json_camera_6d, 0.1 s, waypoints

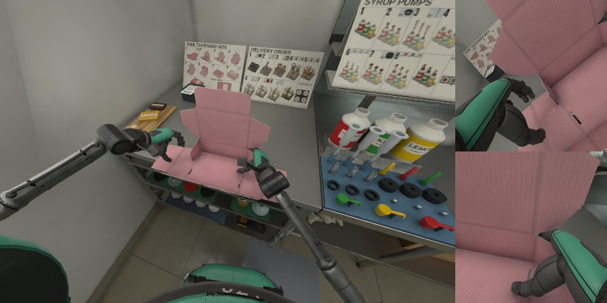R 70 43 619, -43 24 87, 40 -81 42, 78, tips 23 3 125, 22 98 125, 4 94 125, -12 91 122, -28 92 108. L -201 -1 578, 12 55 83, -40 79 -47, 60, tips 15 -9 124, 24 -84 125, 6 -85 125, -9 -40 66, -21 -40 59. Base. Head 7 42. Camera 508, -1 -68 -73
{"right": {"position": [0.070, 0.043, 0.619], "rotation": [-0.805, -0.535, -0.256, 0.405, -0.811, 0.422], "gripper": 0.078, "thumb": [0.023, 0.003, 0.125], "index": [0.022, 0.098, 0.125], "middle": [0.004, 0.094, 0.125], "ring": [-0.012, 0.091, 0.122], "little": [-0.028, 0.092, 0.108]}, "left": {"position": [-0.201, -0.001, 0.578], "rotation": [0.907, 0.280, -0.315, -0.405, 0.786, -0.467], "gripper": 0.060, "thumb": [0.015, -0.009, 0.124], "index": [0.024, -0.084, 0.125], "middle": [0.006, -0.085, 0.125], "ring": [-0.009, -0.040, 0.066], "little": [-0.021, -0.040, 0.059]}, "base": [0.000, 0.000, 0.000], "head": [0.120, 0.733]}

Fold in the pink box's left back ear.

{"right": {"position": [0.068, 0.053, 0.628], "rotation": [-0.813, -0.528, -0.245, 0.406, -0.816, 0.411], "gripper": 0.080, "thumb": [0.015, 0.000, 0.125], "index": [0.021, 0.097, 0.126], "middle": [0.004, 0.093, 0.125], "ring": [-0.013, 0.092, 0.122], "little": [-0.028, 0.092, 0.108]}, "left": {"position": [-0.220, 0.011, 0.545], "rotation": [0.886, 0.334, -0.323, -0.459, 0.735, -0.499], "gripper": 0.061, "thumb": [0.016, -0.008, 0.125], "index": [0.024, -0.084, 0.125], "middle": [0.006, -0.086, 0.126], "ring": [-0.009, -0.040, 0.066], "little": [-0.021, -0.040, 0.059]}, "base": [0.000, 0.000, 0.000], "head": [0.127, 0.729]}
